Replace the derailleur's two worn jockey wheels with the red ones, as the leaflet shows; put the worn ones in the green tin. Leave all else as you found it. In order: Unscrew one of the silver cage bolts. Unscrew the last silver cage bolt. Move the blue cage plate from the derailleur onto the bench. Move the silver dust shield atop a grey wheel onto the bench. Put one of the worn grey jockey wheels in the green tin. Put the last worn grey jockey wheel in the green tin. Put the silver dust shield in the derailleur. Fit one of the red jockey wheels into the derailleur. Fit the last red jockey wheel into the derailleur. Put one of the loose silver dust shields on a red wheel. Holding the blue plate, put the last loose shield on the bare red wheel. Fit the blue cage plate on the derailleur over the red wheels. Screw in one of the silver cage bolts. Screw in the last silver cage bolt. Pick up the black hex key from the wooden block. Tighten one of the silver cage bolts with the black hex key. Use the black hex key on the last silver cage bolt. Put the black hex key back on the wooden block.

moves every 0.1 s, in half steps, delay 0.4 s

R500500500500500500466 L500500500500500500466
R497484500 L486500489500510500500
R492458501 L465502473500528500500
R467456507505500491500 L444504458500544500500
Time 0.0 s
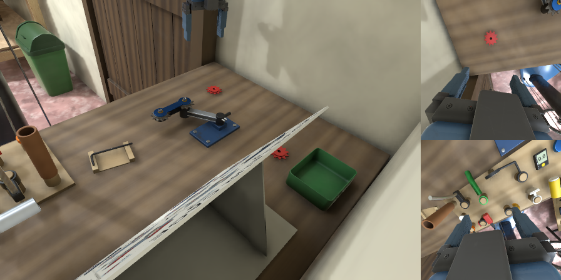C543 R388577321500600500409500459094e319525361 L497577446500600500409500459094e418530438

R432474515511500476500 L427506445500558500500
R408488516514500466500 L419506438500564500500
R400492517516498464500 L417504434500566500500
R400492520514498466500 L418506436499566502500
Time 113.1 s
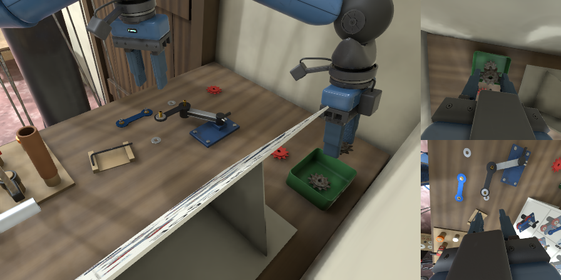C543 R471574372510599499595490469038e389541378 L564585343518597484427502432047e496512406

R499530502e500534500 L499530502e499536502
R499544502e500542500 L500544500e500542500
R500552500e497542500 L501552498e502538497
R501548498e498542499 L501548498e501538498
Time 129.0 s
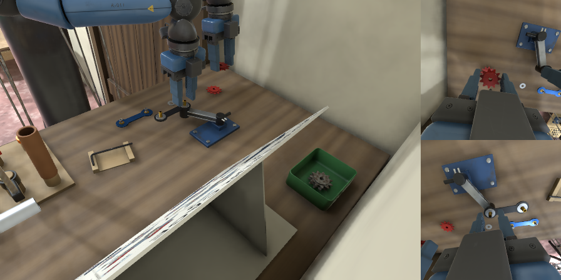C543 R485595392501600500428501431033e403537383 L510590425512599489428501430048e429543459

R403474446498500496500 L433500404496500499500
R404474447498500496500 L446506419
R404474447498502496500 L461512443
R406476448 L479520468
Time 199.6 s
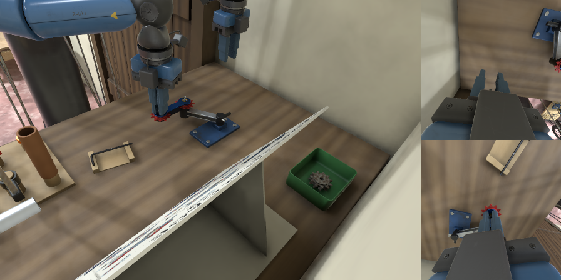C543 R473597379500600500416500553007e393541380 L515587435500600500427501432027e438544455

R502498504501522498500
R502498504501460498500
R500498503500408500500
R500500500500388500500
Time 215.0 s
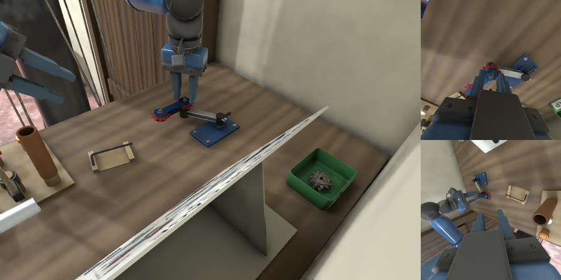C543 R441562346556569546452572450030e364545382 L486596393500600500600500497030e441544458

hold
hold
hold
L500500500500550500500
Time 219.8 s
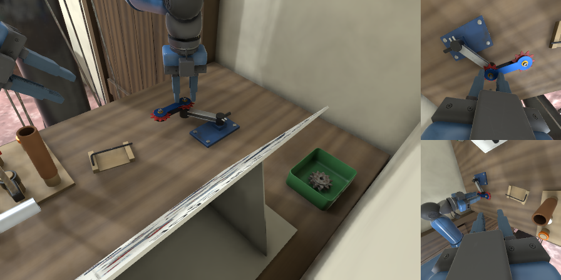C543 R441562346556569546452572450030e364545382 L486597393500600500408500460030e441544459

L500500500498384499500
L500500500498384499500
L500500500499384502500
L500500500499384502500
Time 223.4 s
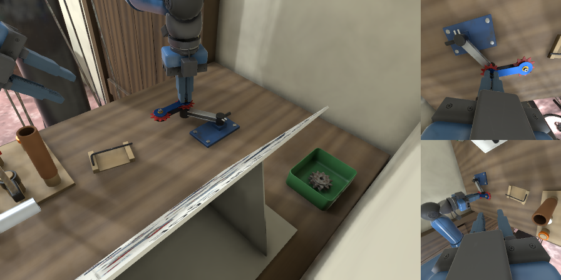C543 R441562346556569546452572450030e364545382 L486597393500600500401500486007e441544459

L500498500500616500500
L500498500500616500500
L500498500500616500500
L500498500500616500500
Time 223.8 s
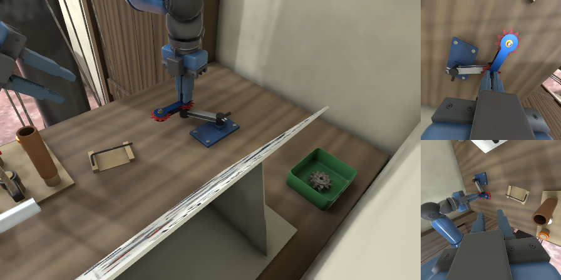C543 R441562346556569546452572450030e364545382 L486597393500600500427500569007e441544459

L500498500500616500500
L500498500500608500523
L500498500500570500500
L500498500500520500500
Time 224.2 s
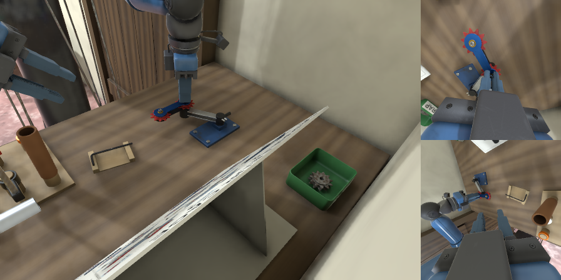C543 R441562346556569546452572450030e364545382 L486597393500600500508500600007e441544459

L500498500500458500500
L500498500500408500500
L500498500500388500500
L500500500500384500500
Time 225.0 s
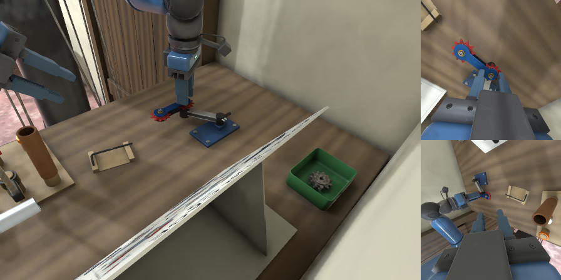C543 R441562346556569546452572450030e364545382 L486596393500600500503500600030e441544459

L500500500500384500500
L500500500500384500500
L500500500500384500500
L500498500500384500500
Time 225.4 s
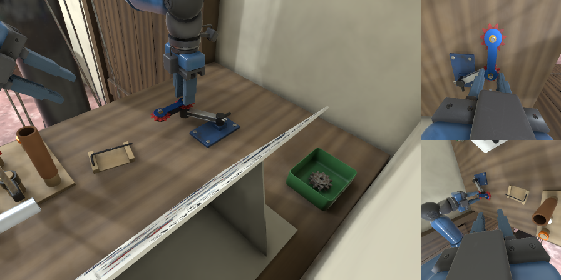C543 R441562346556569546452572450030e364545382 L486597393500600500424500565030e441544459

L500498500500382500500
L500500500500382500500
L500500500500384500500
L500500500500384500500
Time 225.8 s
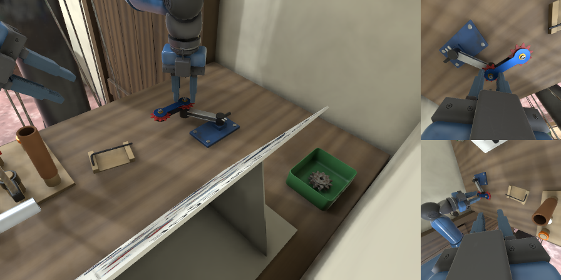C543 R441562346556569546452572450030e364545382 L486597393500600500402500481030e441544459

L499500502500384500500
L499500502500384500500
L500498500498384499500
L500498500498382499500
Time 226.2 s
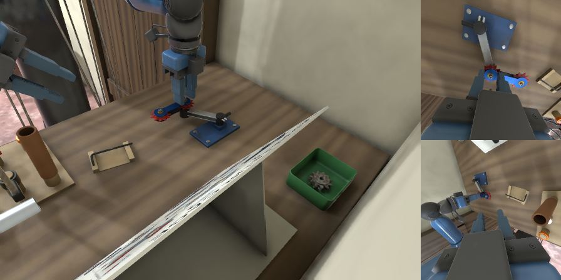C543 R441562346556569546452572450030e364545382 L486597393500600500453501412030e441544458

L500500500500384500500
L500500500499384502500
L500500500500384500500
L500500500500384500470
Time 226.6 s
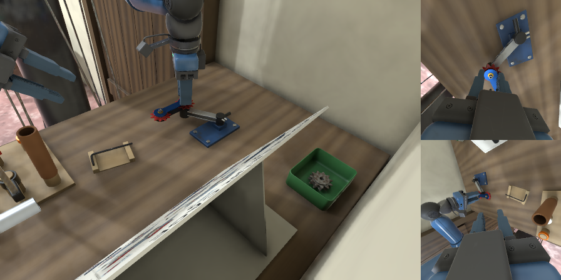C543 R441562346556569546452572450030e364545382 L486596393501600500540500408030e441544459

L500500500498382499500
L500498500500392500500
L498498499500434500500
hold
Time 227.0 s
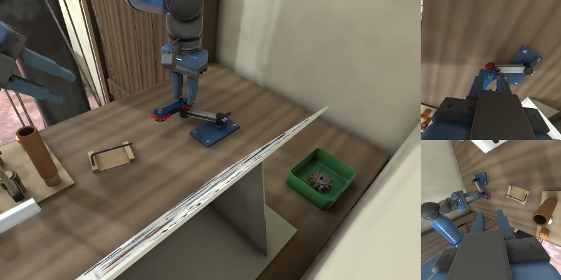C543 R441562346556569546452572450030e364545382 L486597393500600500597500474030e441544458

hold
L499500502500500500500
hold
hold
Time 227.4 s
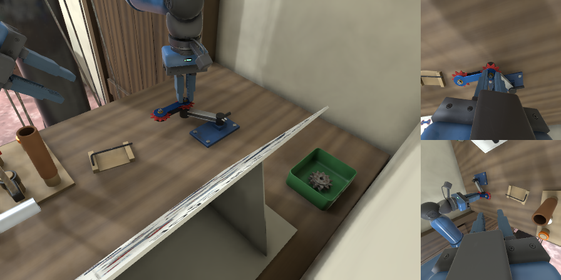C543 R441562346556569546452572450030e364545382 L486596393500600500593500536008e441544459

L500500500500550500500
L500500500500600500500
L500500500500614500500
L500500500500614500500
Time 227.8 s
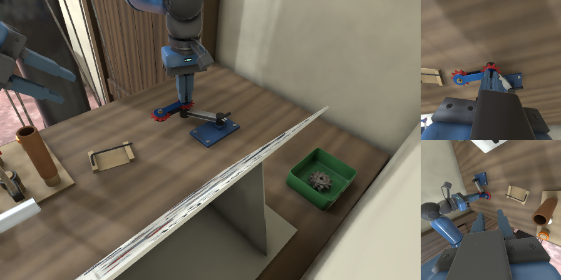C543 R441562346556569546452572450030e364545382 L486596393500600500593500537007e441544459

L500500500500616500500
L500500500500616500500
L502500501500616500500
L502500501500616500500
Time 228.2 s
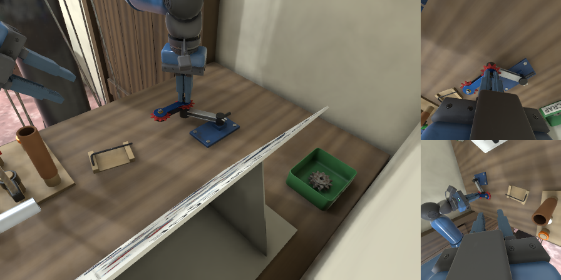C543 R441562346556569546452572450030e364545382 L486596393500600500595500468007e441544459

L502500501501616498500
L500500500501616498500
L500500500500616500500
L500500500500616500500
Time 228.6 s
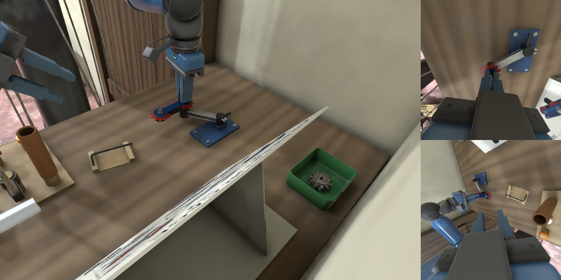C543 R441562346556569546452572450030e364545382 L486596393500600500534500406007e441544459

L501500498500614500500
L501500498500616500500
L501502498500616500500
L501502498500616500500
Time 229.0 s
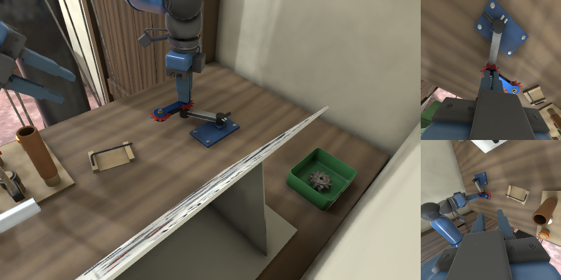C543 R441562346556569546452572450030e364545382 L486596393500600500448500415007e441544459

L501502498500616500500
L500502500500616500500
L500502500500616500500
L500502500500616500500
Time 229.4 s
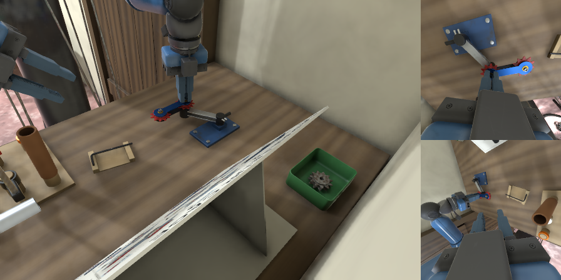C543 R441562346556569546452572450030e364545382 L486597393500600500401500486007e441544459

L498502499500616500500
L498502499500616500500
L498502499500616500500
L498502499500614500500
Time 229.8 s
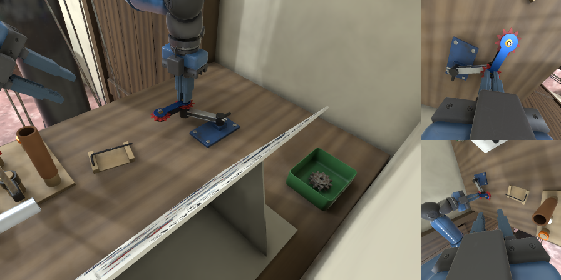C543 R441562346556569546452572450030e364545382 L486597393500600500427500569007e441544459

L498502499500614500500
L500502500500608500523
L500502500500570500500
L500502500500522500500
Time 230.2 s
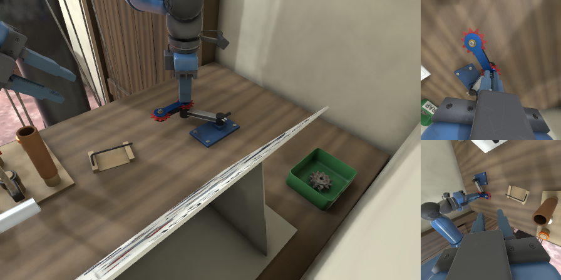C543 R441562346556569546452572450030e364545382 L487597393500600500508500600007e441544459

R500500500 L500502500500460500500
L500502500500408500500
L500500500500386500500
L499498502500382500500
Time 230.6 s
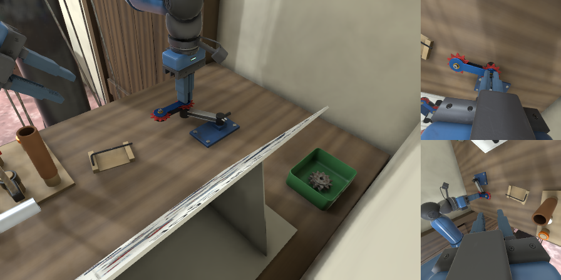C543 R441562346556569546452572450030e364545382 L486597393500600500566500575007e441544459

L499498502500384500500
L500500500500384500500
L500500500500384500500
L500500500500384500500
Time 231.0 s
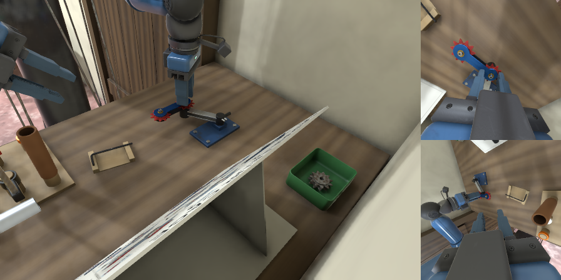C543 R441562346556569546452572450030e364545382 L487597393500600500503500600030e441544459

L500500500500384500500
L500500500500382500500
L500500500500382500500
L500500500500384500500
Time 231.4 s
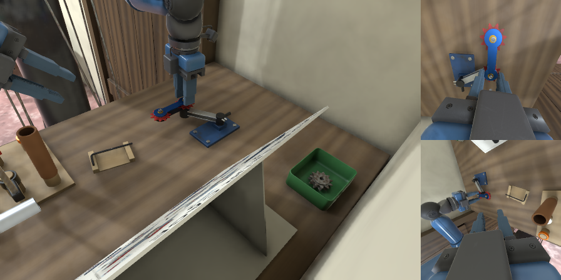C543 R441562346556569546452572450030e364545382 L486597393500600500424500565030e441544459

L500498500500384500500
L500498500500384500500
L500500500500384500500
L500500500500384500500
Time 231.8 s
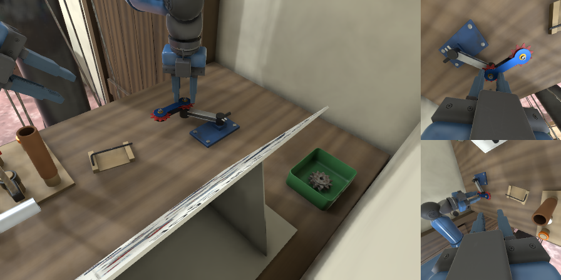C543 R441562346556569546452572450030e364545382 L486597393500600500402500481030e441544459

L500500500500384500500
L498500499500384500500
L497500500500384500500
L499500502498384499500
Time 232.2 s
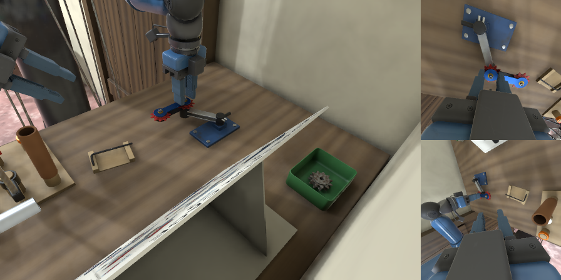C543 R441562346556569546452572450030e364545382 L487597393500600500454500411030e441544458

L500500500498382499500
L500498500500382500500
L500498500500384500500
L500500500500384500470
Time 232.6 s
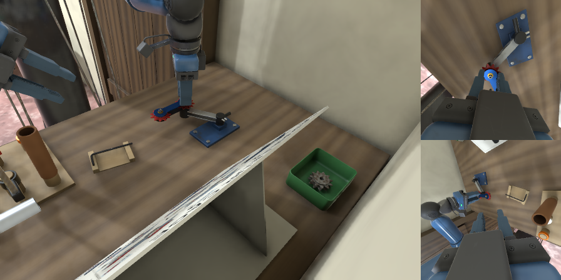C543 R441562346556569546452572450030e364545382 L486597393500600500540500408030e441544459

L500500500500384500500
L500500500500392500500
L500500500500434500500
L500500500500478500500
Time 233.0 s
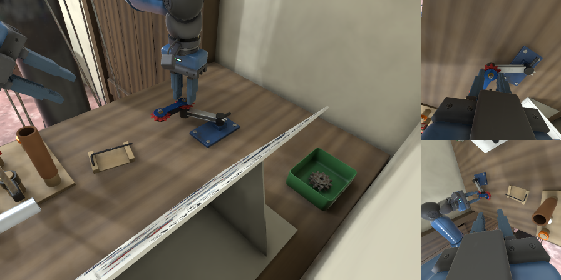C543 R441562346556569546452572450030e364545382 L486597393500600500597500474030e441544459

L500500500500496500500
hold
hold
hold
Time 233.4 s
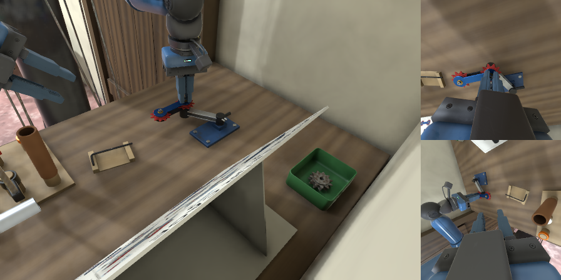C543 R441562346556569546452572450030e364545382 L486597393500600500593500536008e441544459

L500500500500550500500
L500500500500600500500
L500500500500614500500
L500500500500616500500
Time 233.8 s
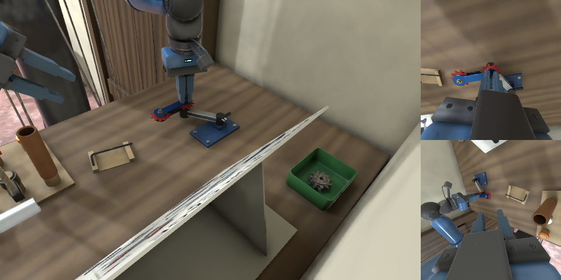C543 R441562346556569546452572450030e364545382 L486597393500600500593500537007e441544459

L500498500500616500500
L500498500500616500500
L500498500500616500500
L500498500500616500500
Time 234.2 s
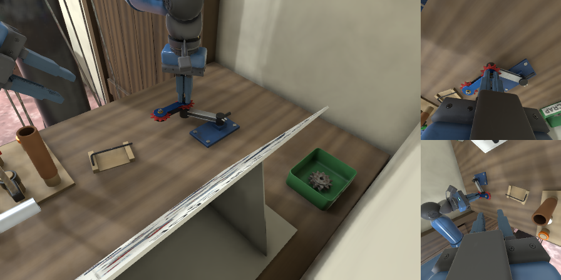C543 R441562346556569546452572450030e364545382 L486597393500600500595500468007e441544459

L500498500500616500500
L500498500500616500500
L500498500500614500500
L500498500500614500500
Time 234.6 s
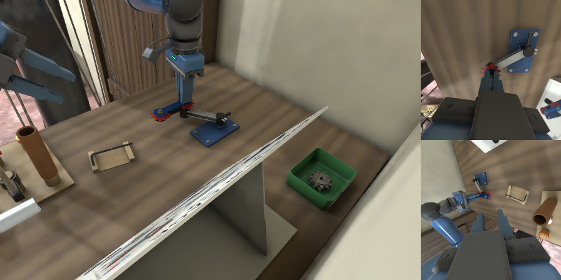C543 R441562346556569546452572450030e364545382 L486597393500600500534500406007e441544459

L500498500500616500500
L500498500500618500500
L500498500500616500500
L500498500500616500500
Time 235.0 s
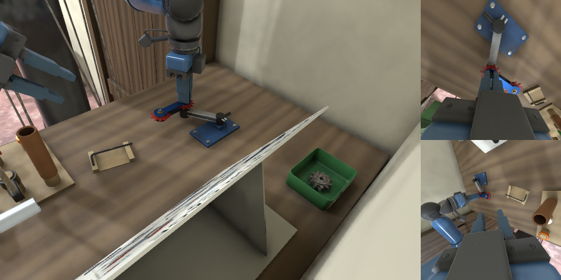C543 R441562346556569546452572450030e364545382 L486597393500600500449500414007e441544459

L500498500500616500500
L500498500500616500500
L500498500500616500500
L500498500500616500500
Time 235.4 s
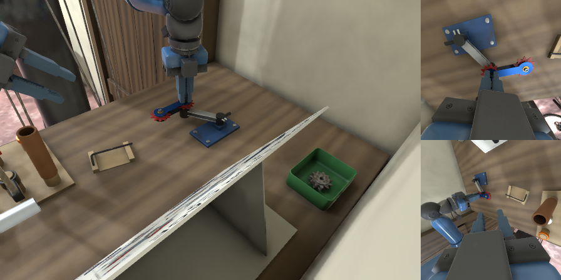C543 R441562346556569546452572450030e364545382 L486597393500600500401500487007e441544459

L500498500500616500500
L500498500498616499500
L500498500498616499500
L500498500500616500500
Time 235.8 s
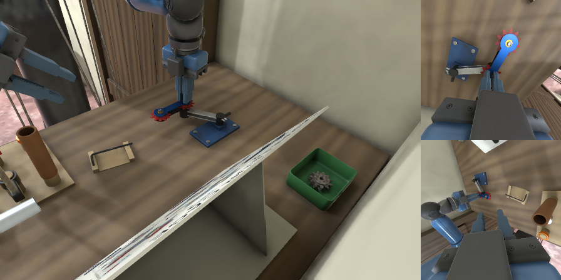C543 R441562346556569546452572450030e364545382 L486597393500600500427500569007e441544459

L500498500500616500500
L500498500500608500523
L500498500500570500500
L500498500500520500500
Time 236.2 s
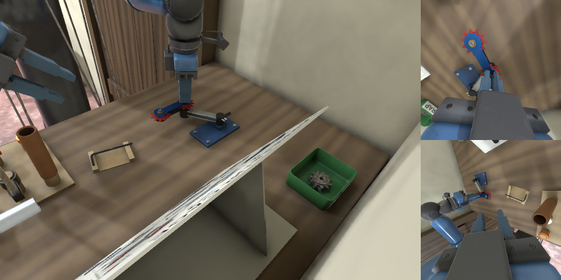C543 R441562346556569546452572450030e364545382 L486597393500600500508500600007e441544459

L500498500500458500500
L499500502500408500500
L500500500500388500500
L500500500500384500500
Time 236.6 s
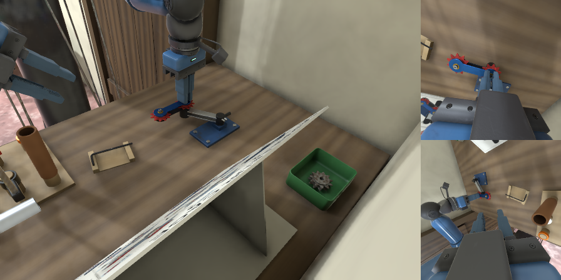C543 R441562346556569546452572450030e364545382 L486597393500600500566500575016e441544458

L500500500500384500500
L499500502500384500500
L500500500500384500500
L500500500500382500500
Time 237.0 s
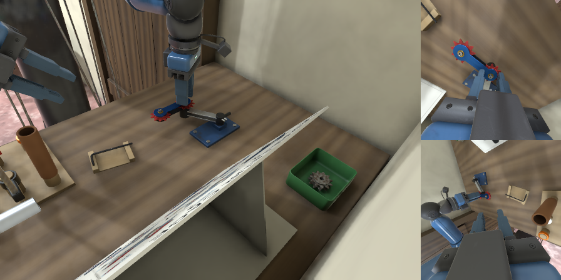C543 R441562346556569546452572450030e364545382 L486597393500600500504500600030e441544459

L500500500500384500500
L500498500500384500500
L500498500500384500500
L500500500500384500500
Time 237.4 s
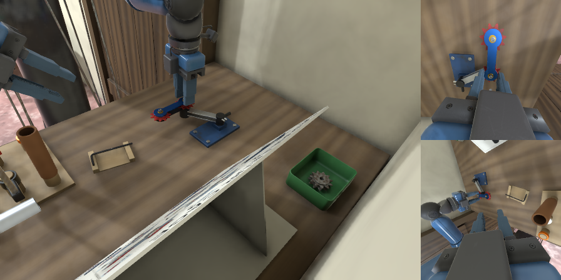C543 R441562346556569546452572450030e364545382 L486597393500600500424500565030e441544459

L500500500500384500500
L500500500500384500500
L500500500500384500500
L499500502499382502500
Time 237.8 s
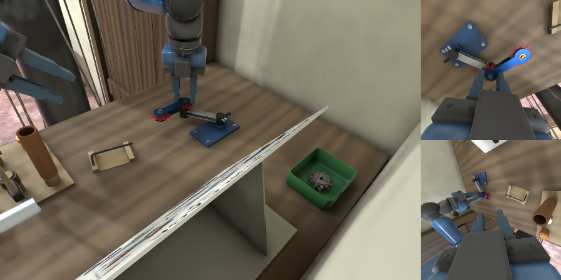C543 R441562346556569546452572450030e364545382 L486597393500600500402500481030e441544459

L499498502499384502500
L500498500500384500500
L500500500500382500500
L500500500500384500500
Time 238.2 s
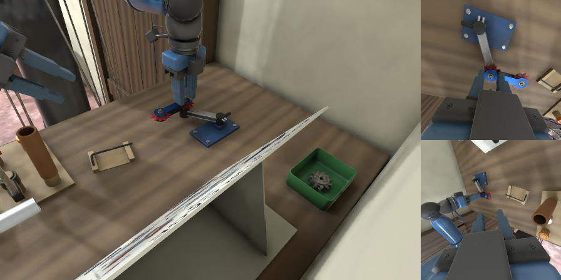C543 R441562346556569546452572450030e364545382 L486597393500600500453500412030e441544459

L500500500500384500500
L498500499500384500500
L500500500500384500500
L500498500500384500470
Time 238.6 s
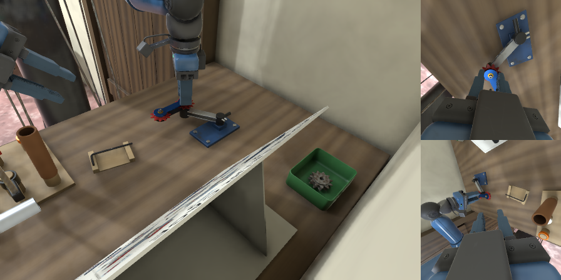C543 R441562346556569546452572450030e364545382 L486597393500600500540500408030e441544459

L500498500500384500500
L500500500500392500500
L500500500500432500500
hold
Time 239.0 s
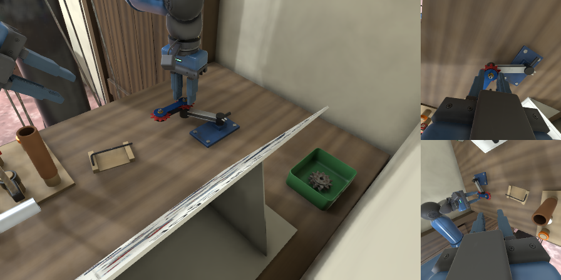C543 R441562346556569546452572450030e364545382 L486597393500600500597500474030e441544459

hold
hold
hold
hold
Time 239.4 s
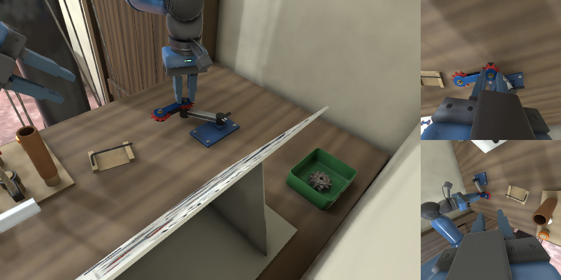C543 R441562346556569546452572450030e364545382 L486597393500600500593500536009e441544458

L500500500500548500500
L500500500500598500500
L500500500500614500500
L500500500500616500500
L500500500500616500500
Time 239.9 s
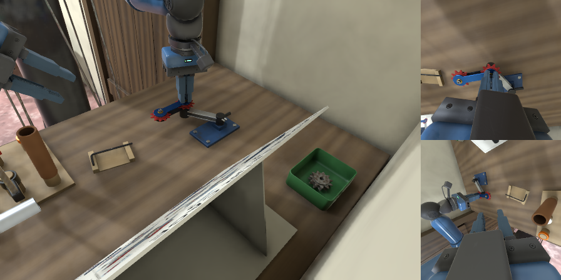C543 R441562346556569546452572450030e364545382 L486597393500600500598500522007e441544458

L500500500500616500500
L500500500500616500500
L500500500500616500500
L500500500500616500500
